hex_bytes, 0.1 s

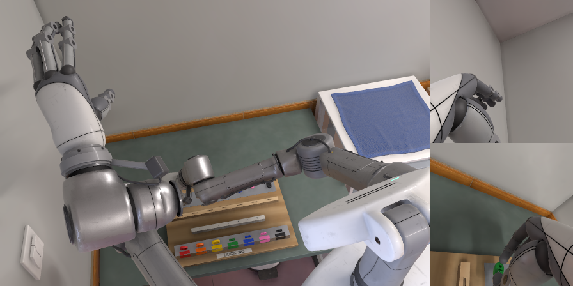R -229 1194 769, 0 100 0, -93 0 36, 7, tips 17 34 122, 18 67 124, 7 48 70, -11 45 62. L -214 383 492, -4 17 99, 37 92 -14, 104, tips 9 10 133, 25 -112 135, 6 -113 135, -11 -113 131. Base. Camera 1235, -6 76 65, 100 8 0

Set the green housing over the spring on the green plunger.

8217C57FF8007F9600FFF800800800800800800800800800800800800800800800800800800000800800800800800800800800800800800800800800800
